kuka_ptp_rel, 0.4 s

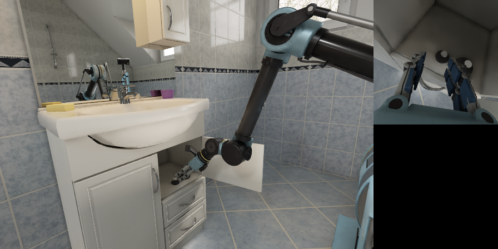R joints 88 62 160 13 45 161, 324 -867 84, 17 -70 -69, -96 -27 4, 51. Camera 914 -237 532, -69 -69 -21, -70 72 -4

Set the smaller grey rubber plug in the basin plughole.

PTP_REL {A1 1.18, A2 2.71, A3 -2.05, A4 1.26, A5 0.66, A6 0.15}
